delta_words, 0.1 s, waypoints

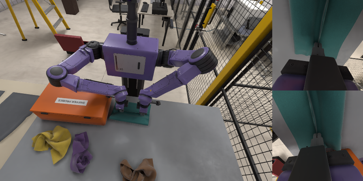R -67 788 444, 0 100 0, -15 0 -99, 2. L 82 789 422, 0 100 0, 15 0 99, 2. Base. Camera 1657, 4 78 62, 100 -4 0

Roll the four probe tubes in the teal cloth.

R right 0 tipaway 0 open 10 L right 0 tipaway 0 open 10 B500500500
